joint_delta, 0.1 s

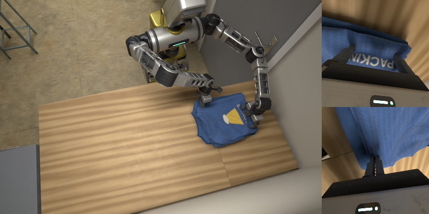R joints 112 -9 -124 97 -89 57 21, 398 66 59, 30 -4 -95, 95 -13 30, 4. L joints 81 37 -86 62 -96 85 108, 568 286 58, 1 0 -100, 99 -12 1, 110. Torso joints 375. Base. Camera 748 -375 1223, -34 16 -93, 36 93 3

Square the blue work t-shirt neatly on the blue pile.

R504502503506502502502496 L496493499489504502491501 B500500500
